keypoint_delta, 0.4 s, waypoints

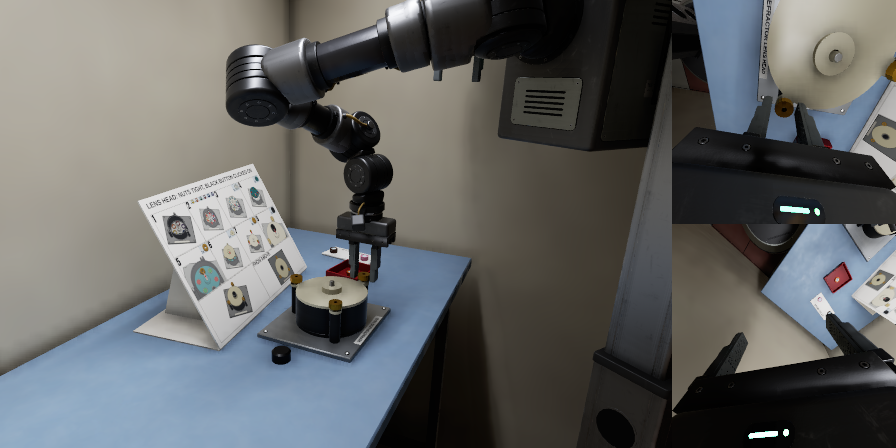R 290 -9 1198, 0 100 0, -88 0 -48, 110. L 67 384 917, 0 100 0, -89 0 46, 33. Base. Camera 479, 1 29 96, 100 -2 0

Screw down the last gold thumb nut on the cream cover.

R500500500500500500500500499 L500500499528500469471500533 B500500499
